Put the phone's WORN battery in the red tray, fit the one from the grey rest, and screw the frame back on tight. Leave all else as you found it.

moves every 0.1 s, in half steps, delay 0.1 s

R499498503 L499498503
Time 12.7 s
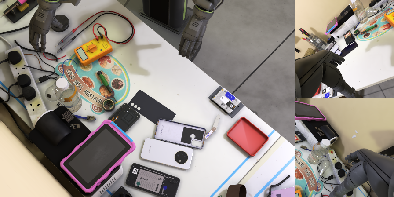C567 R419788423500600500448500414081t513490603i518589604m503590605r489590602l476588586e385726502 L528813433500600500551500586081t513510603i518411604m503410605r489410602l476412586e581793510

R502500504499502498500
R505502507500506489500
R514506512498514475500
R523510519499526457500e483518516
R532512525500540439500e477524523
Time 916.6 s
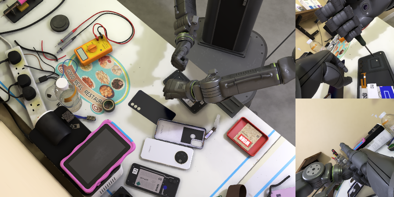C567 R528809404551492414414484451000t559578567i519536549m505534543r490533539l477530541e524815527 L513836397480598507592521468006t512474605i513448605m505463562r492466556l482467550e611775399

R460486530498456501500e320478510 L448498537548466484500
R440492543497436499500e220434494 L445500538551464483500
R423496554500422500500e173372464 L445500540551464483500
R412500559500416500500e198322432 L447502540553464482500
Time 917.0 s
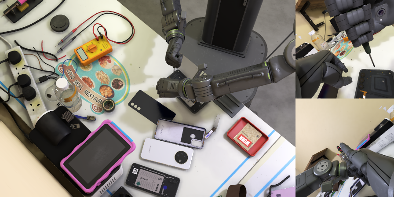C567 R523807410572491431431483430000t559578567i519536549m505534543r490533539l477530541e485806526 L505836403486594531598518492006t512474605i513448605m505463562r492466556l482467550e601777402

R403500564501412502500e268310417 L449502539553464482500
R402500565501414502500 L451502538551464483500
R427500552503436503500 L460506539540470487500
R461502531 L471514538528480490500
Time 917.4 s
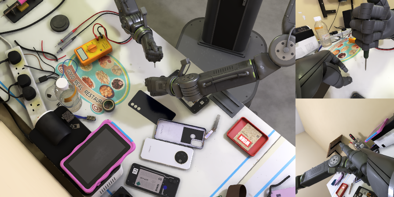C567 R507807421596491473472483406000t559578567i519536549m505534543r490533539l477530541e453779515 L496837410486582556598505517006t512474605i513448605m505463562r492466556l482467550e593779406

R490510506503484501500 L483524537
R504518490 L491530534506496498500
R509524479 L496528526
R510528476 L498524516
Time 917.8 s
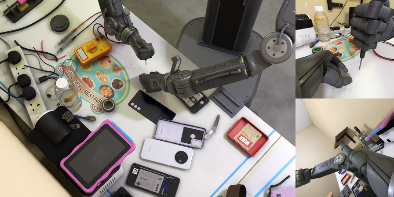C567 R505809423598491484482485403000t559578567i519536549m505534543r490533539l477530541e453779512 L492841417485577563597500523006t512474605i513448605m505463562r492466556l482467550e589782409

R509526479
R506522484
hold
R503504497
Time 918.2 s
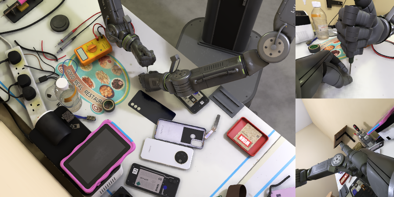C567 R505814419598491484483484403000t559578567i519536549m505534543r490533539l477530541e455783509 L492843418485577563597500523006t513474605i513448605m505463562r492466556l482467550e589783410

hold
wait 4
R501496502 Lt498500499
hold
hold
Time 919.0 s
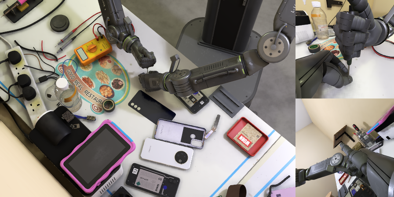C567 R505814419598492484483485403000t559578567i519536549m505534543r490533539l477530541e455783509 L492843418485577563597500523006t513474604i513448605m505463562r492466556l482467550e589783410

L503500501t499498500i500501500
Lt501489497i502511497m500500498r500500498l501500499
Lt502479492i504520492m500500497l501500498
Lt499503501i499497501m500500501r500500501l501500500
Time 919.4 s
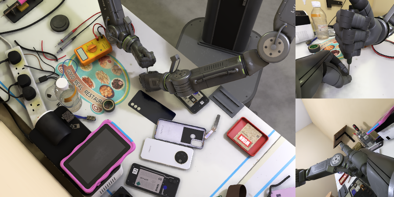C567 R505814419598492484483485403000t559578567i519536549m505534543r490533539l477530541e455783509 L492843418485577562597500523000t513465602i516457603m505463561r492466554l482467549e589783410

Lt499510503i496490503r500500501l500500501
Lt500509504i495491503m500500502
hold
Lt500497499i500505498m500500499r500500499l500500499
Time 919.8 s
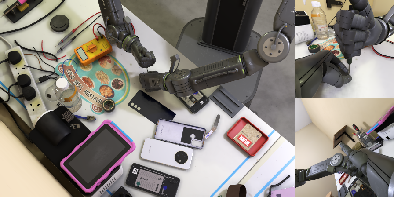C567 R505814419598492484483485403000t559578567i519536549m505534543r490533539l477530541e455783509 L492843418485577562597500523002t513470604i513449606m505463563r492466555l482467550e589783410

Lt500496499i501507498m500500497r500500498l500500498
Lt500496499r500500497
Lm500500497l501500498
Lm500500497r500500498l501499498
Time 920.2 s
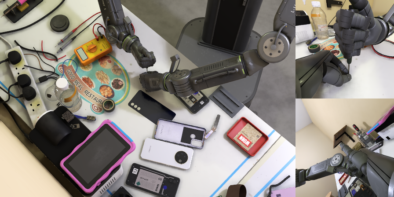C567 R505814419598492484483484403000t559578567i519536549m505534543r490533539l477530541e455783509 L492843418485577562597500523000t514468604i514455604m505463558r492466552l483467547e589783410

Li499499500r500499498
Ll500499499
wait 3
R503494501
R503490501
R503486501
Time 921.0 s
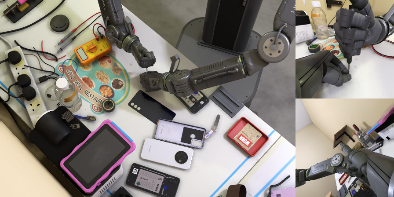C567 R505813419598492484483484403000t559578567i519536549m505534543r490533539l477530541e455783509 L492843418485577562597500523000t514467604i514454604m505463557r492465551l482466546e589783410

R503484501 Li500501500
R502480504
R501478508 Lm500500499
R501484508 Lt499499500
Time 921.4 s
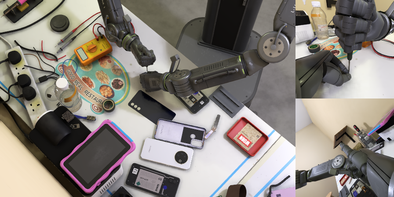C567 R505810419598492484483485403000t559578567i519536549m505534543r490533539l477530541e454781510 L492843418485577562597500523000t514467603i514455604m505463557r492465551l482466546e589783410

Ll500500499
R501496502 Li500501500
Lt499498499r500500499
hold
R503498501
hold
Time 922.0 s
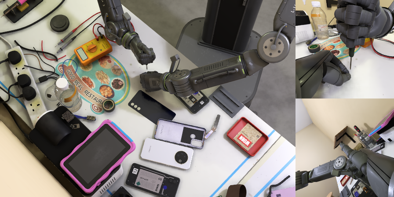C567 R505809420598492484483485403000t559578567i519536549m505534543r490533539l477530541e454780510 L492843418485577562597500523000t513466603i514455604m505463556r492465550l482466545e589783410

hold
hold
R504498500
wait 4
R498476516
R495452530
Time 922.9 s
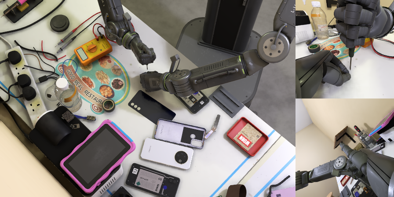C567 R505809420598491484483485403000t559578567i519536549m505534543r490533539l477530541e453780511 L492843418485577562597500523000t513466603i514455604m505463556r492465550l482466545e589783410

R491440545
R490442554
R484460572
R481480588 Lt500499500
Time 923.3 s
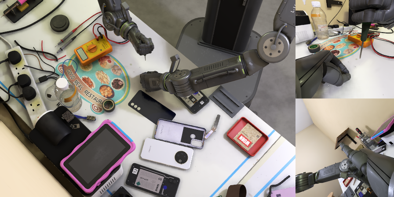C567 R504800427598492483482485403000t559578567i519536549m505534543r490533539l477530541e449768518 L492843418485577562597500523000t513466603i514455604m505463556r492465550l482466545e589783410

R477492601
R478498607
R476498608
R476500608
